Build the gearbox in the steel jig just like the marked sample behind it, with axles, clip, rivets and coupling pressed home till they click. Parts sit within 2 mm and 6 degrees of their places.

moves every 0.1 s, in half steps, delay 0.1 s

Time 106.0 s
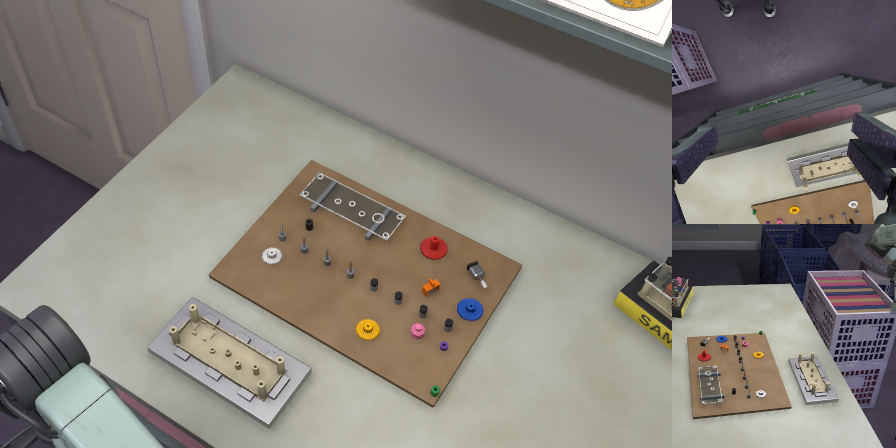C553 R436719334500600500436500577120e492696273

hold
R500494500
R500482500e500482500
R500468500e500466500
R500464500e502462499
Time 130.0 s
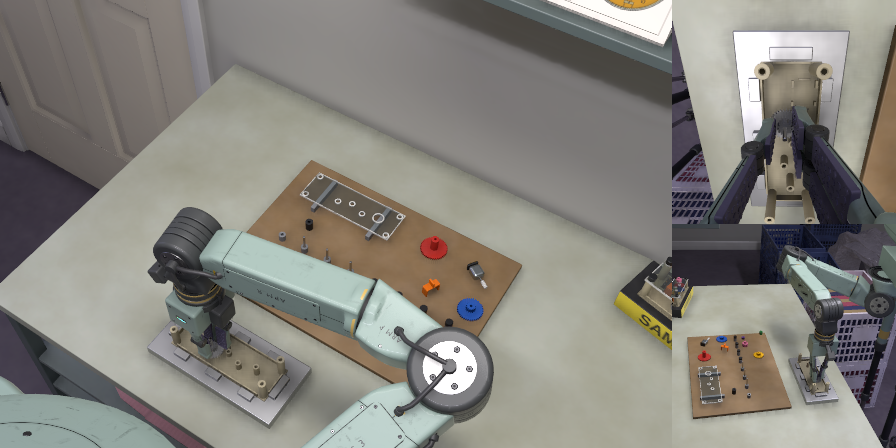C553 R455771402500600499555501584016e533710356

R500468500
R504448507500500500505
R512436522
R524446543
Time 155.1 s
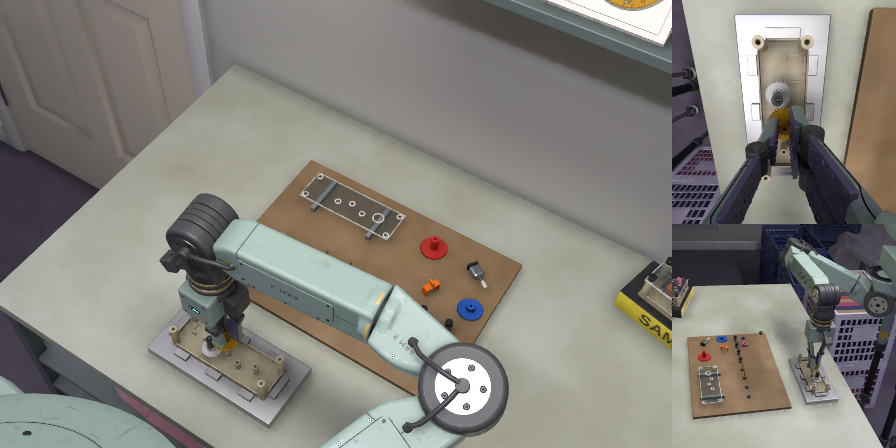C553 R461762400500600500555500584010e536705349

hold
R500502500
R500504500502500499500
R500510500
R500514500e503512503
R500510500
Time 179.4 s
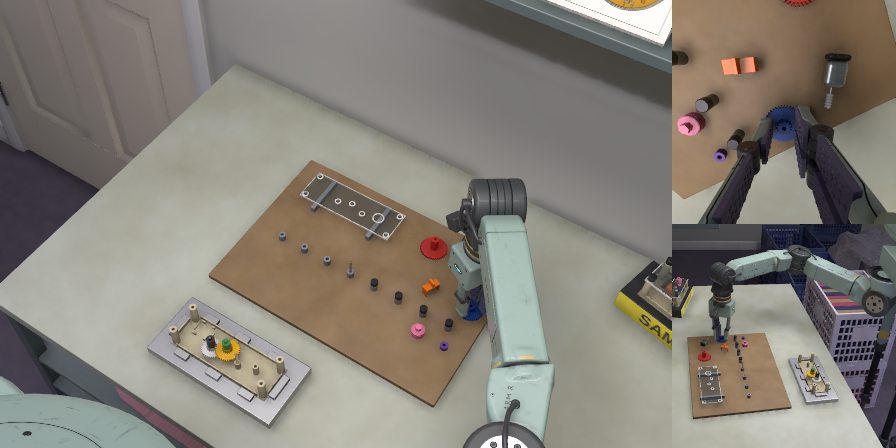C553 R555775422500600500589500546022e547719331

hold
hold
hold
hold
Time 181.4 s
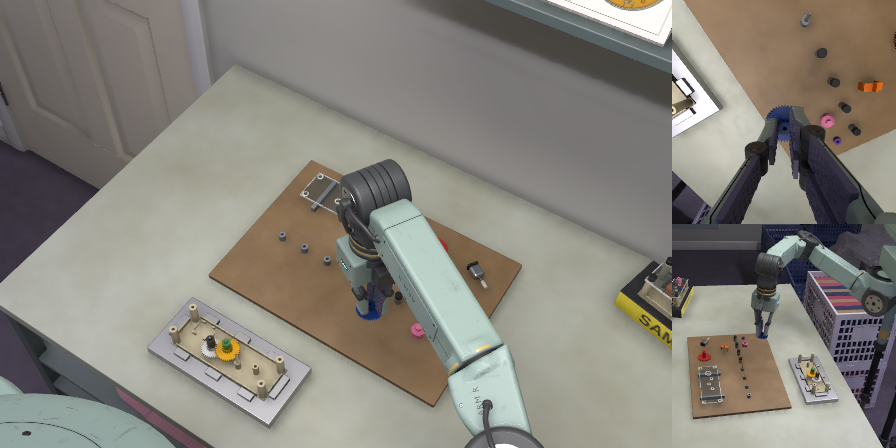C553 R511754409501600501589499545011e545705326

R390500468
R390500468
R393502467e489502543
R401504472e492520552
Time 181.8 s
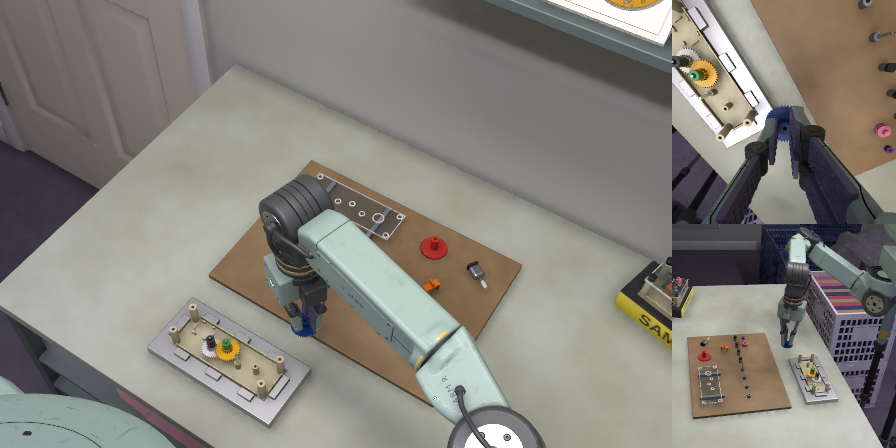C553 R487754402501600500589499545011e542700330

R414512476e489512549
R428520481
R448526485
R471530492
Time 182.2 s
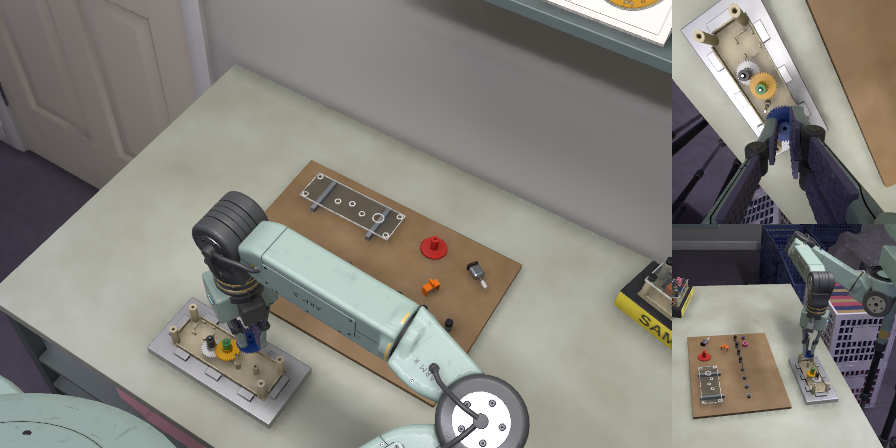C553 R469757396501600500589499545011e539701340

R489524497
R496514499
hold
R500500500
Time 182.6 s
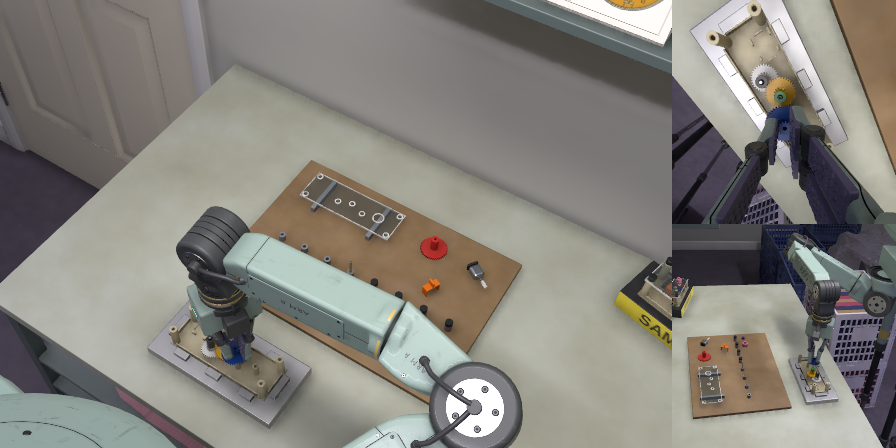C553 R465762395500600500589500545011e538702343

hold
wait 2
R502504499501500502500
R502510499
R499514498
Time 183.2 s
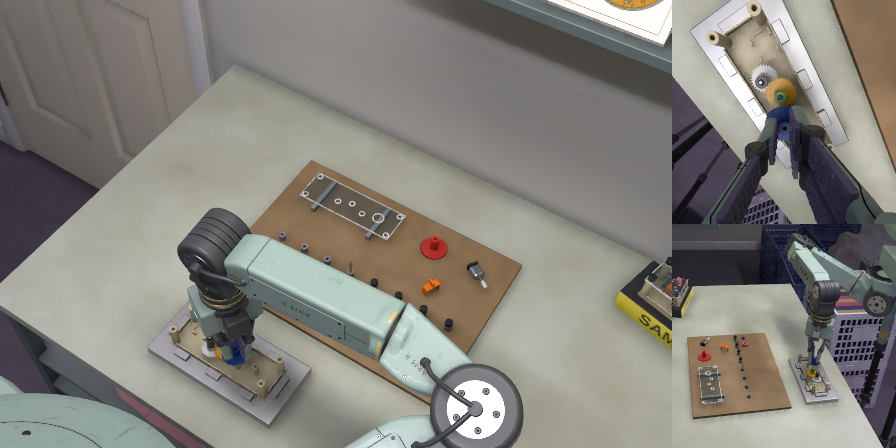C553 R465762395500600500589500545011e539703342

hold
R500504500
hold
hold
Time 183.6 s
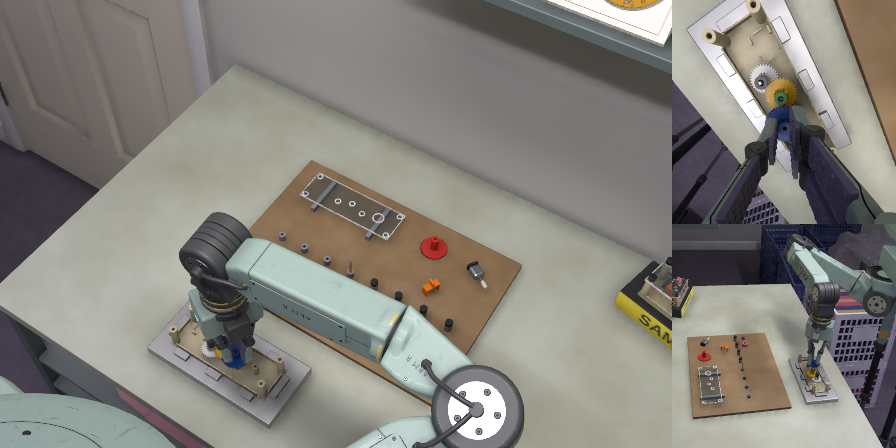C553 R465764395499600500589500546011e539704342

R500508500
R500518500
R500522500
R500520500
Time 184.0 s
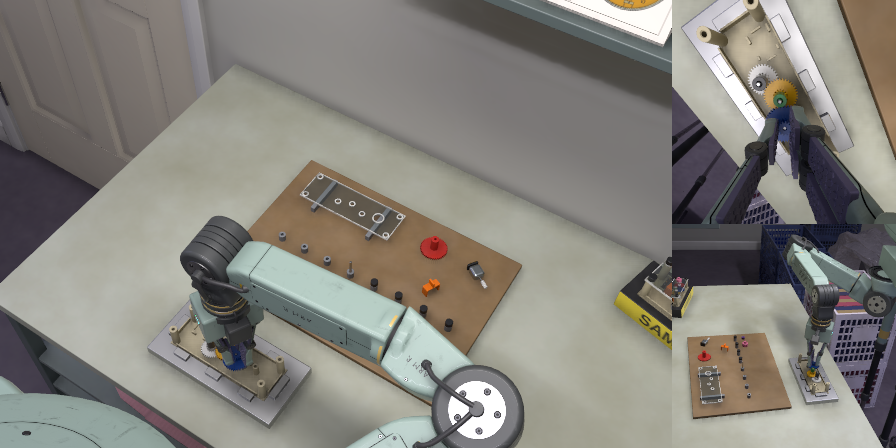C553 R465766395499600500589500546011e539704342

R500512500
hold
hold
R500500500502500499510
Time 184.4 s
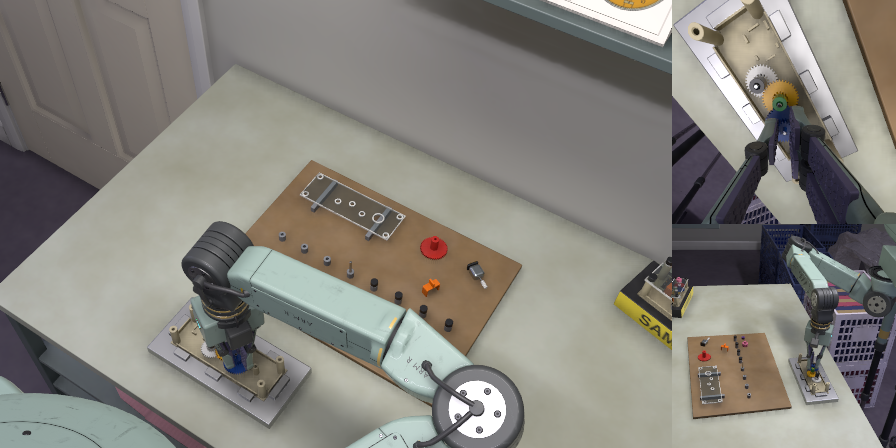C553 R465768395499600500589500546011e540705343

R500500500502500499506
R500500500500500500500
hold
R500496500500500500504
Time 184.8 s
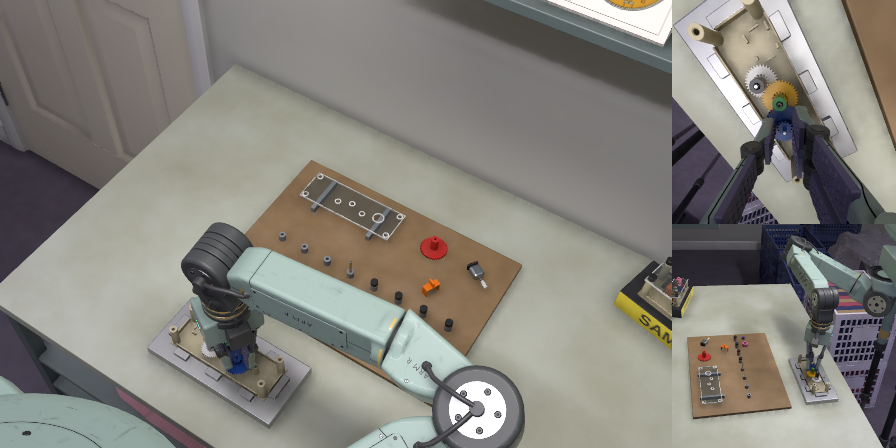C553 R465768395500600501589500546017e540705343

R500476500
R504456501500502500500
R530448504500506500500
R558452507498510501500
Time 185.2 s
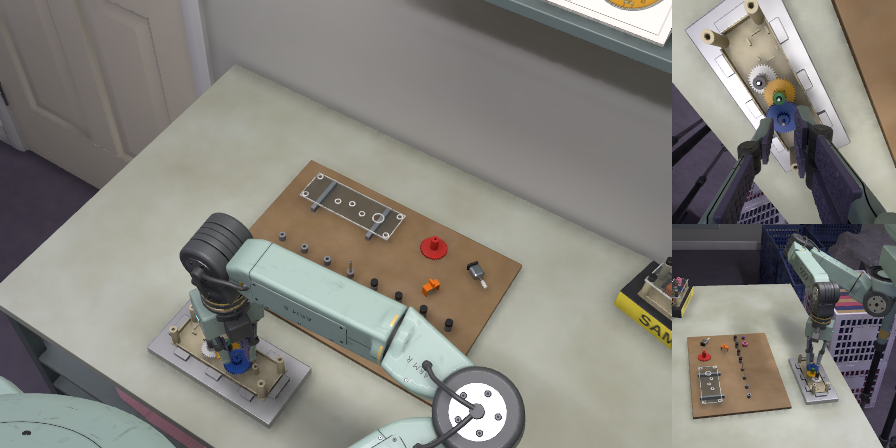C553 R466762395500600501589500545021e539703342

R586468509498512501500
R601484513500514500500
R608496516499516498500
R610500515499518498500
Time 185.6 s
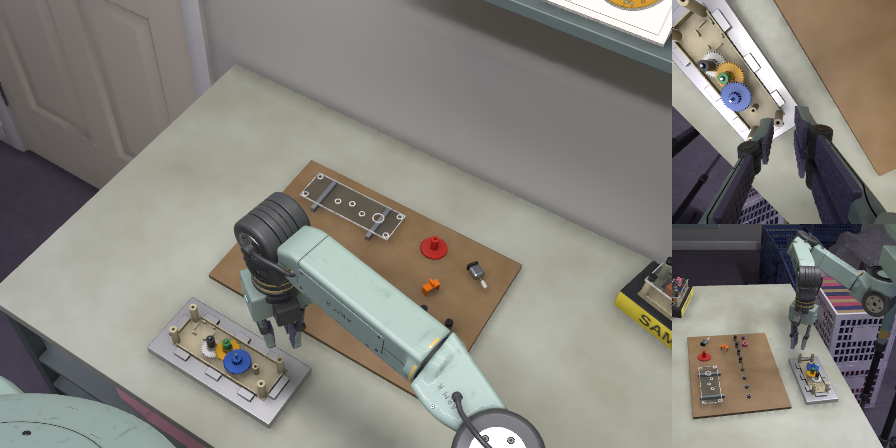C553 R485756397499600501593501536021e543704330

R610500515499518498500
R612500515500520500500
R610502513499520498500e510518468
R610502513499520498500
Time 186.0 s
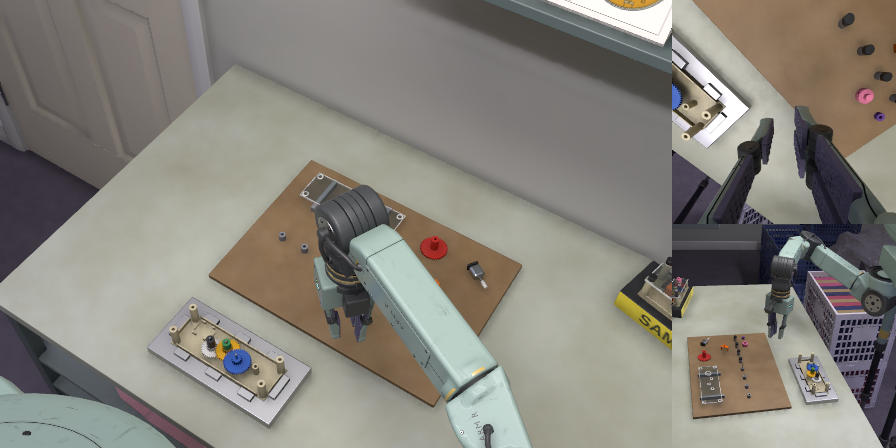C553 R508756401499600500597501522021e546707320

R608502516499518498500
R606504514499518498500
R597516513501518498500
R582530510501518498500
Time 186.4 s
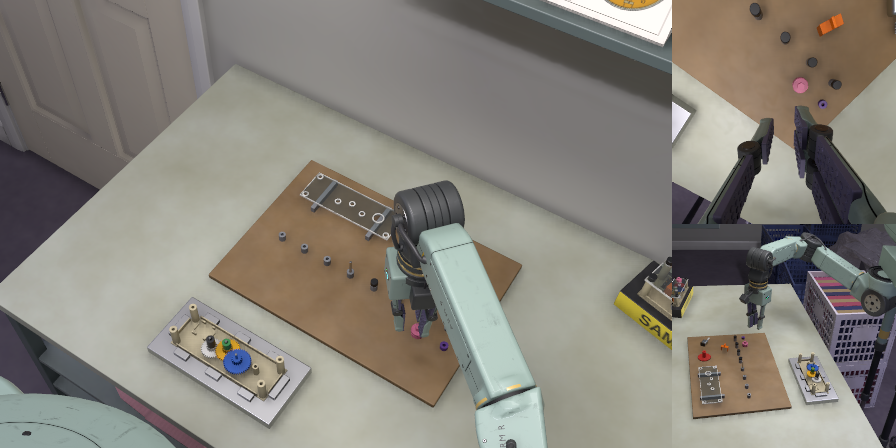C553 R531757403499600500600501509021e548710316

R558542509499516498500
R537550506499514498500
R518546503501512498500
R507536502501508498500
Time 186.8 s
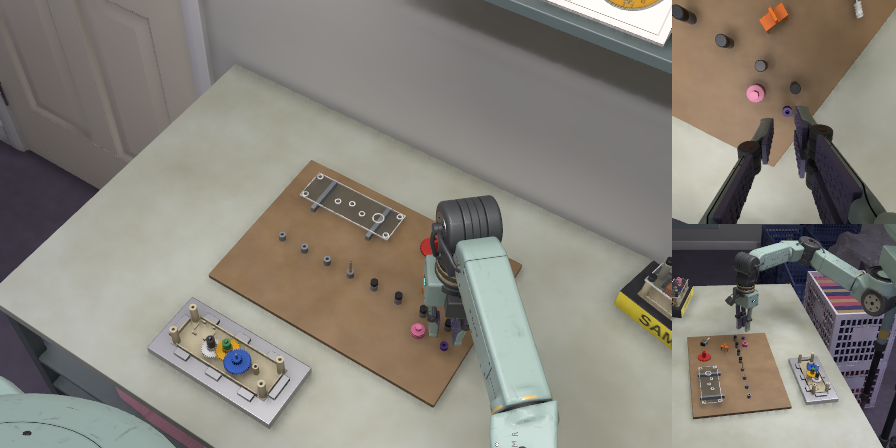C553 R543766405499600500600500497021e549714315

R500520500500504500500
hold
hold
hold
R500512500
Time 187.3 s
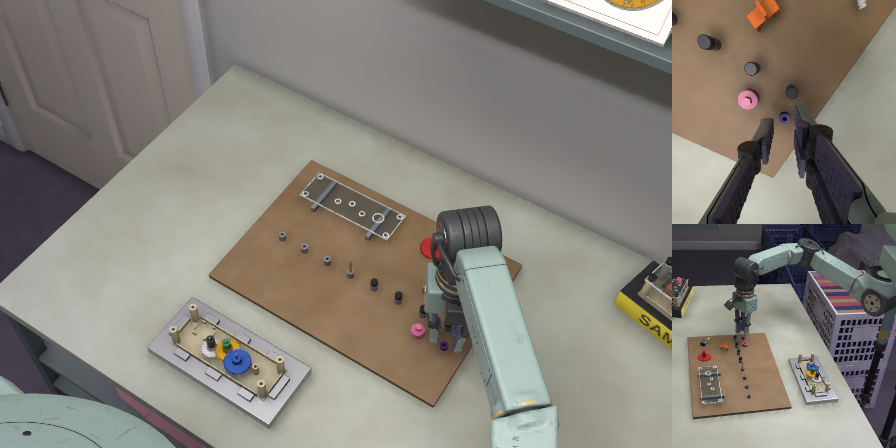C553 R543770405500600500600500495021e549716315

R500524500
R500530500
R500524500
R500514500
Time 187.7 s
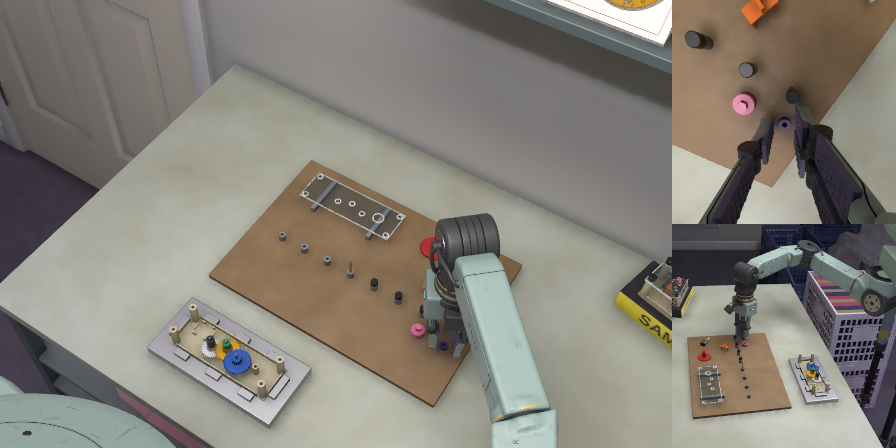C553 R543774405500600500600500495021e550718315

hold
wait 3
R500500500500500500479
hold
hold
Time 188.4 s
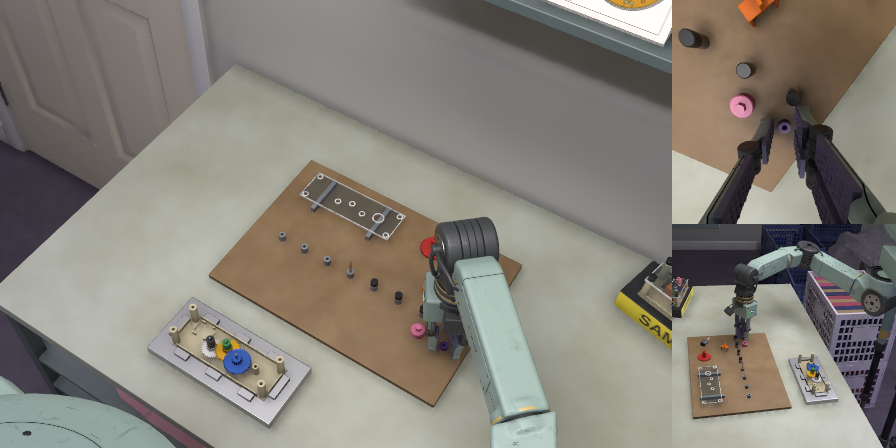C553 R543776405500600500600500495021e550719315

hold
hold
hold
hold
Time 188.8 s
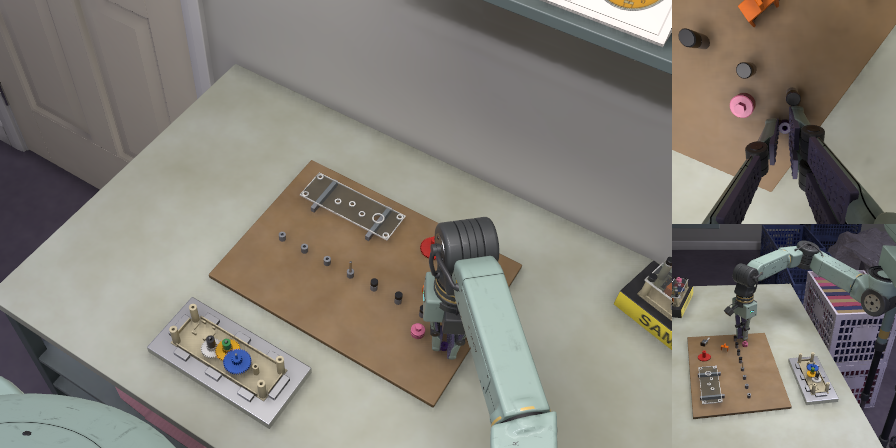C553 R543776405500600500600500495010e550719315

hold
R500488500
R500466500
R494440500500498500500
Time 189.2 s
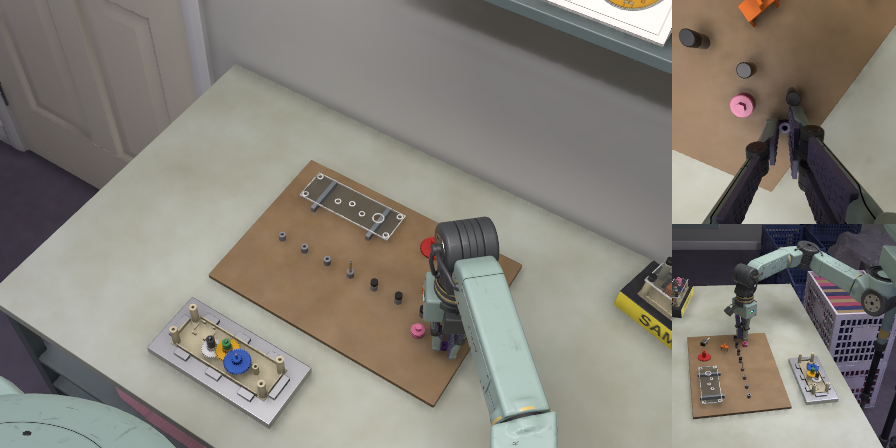C553 R543775405500600500600500495009e550718315

R481422499500494500500
R457424495500490500500
R427442491500486500500
R403462487500484500500
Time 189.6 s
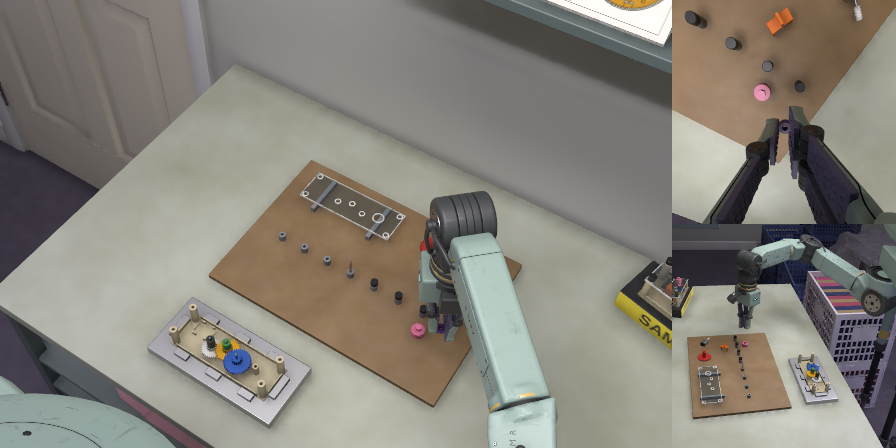C553 R538760404500600500600500499009e548711315

R392484486498482501500
R390496485498482501500
R386502486499482502500
R388500485501482502500
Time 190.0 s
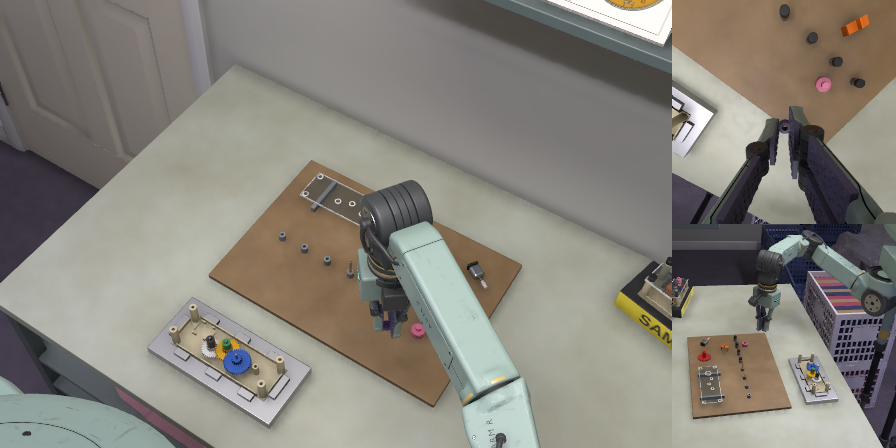C553 R517755402501600500599499511009e547706317

R388502485501480502500e492496540
R388500485499480502500
R386502486499480502500
R393502488500482500500
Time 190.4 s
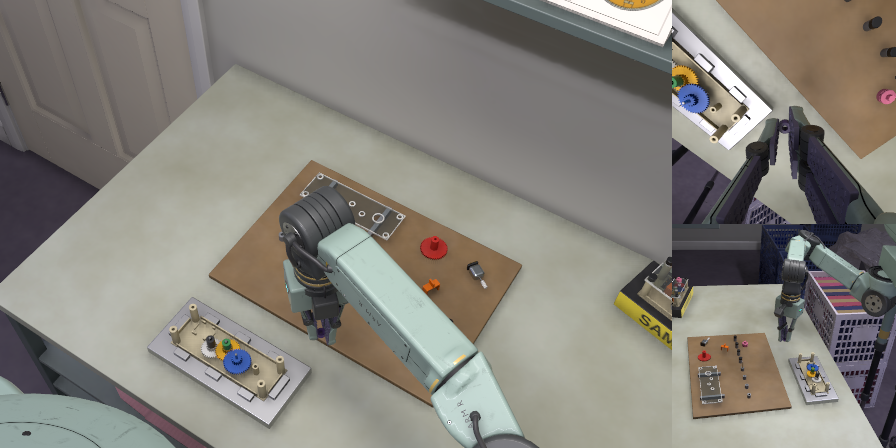C553 R493755399500600500597499525009e545704325

R403504487500482500500
R416510488499482502500
R431518492499484502500
R451526495501488502500
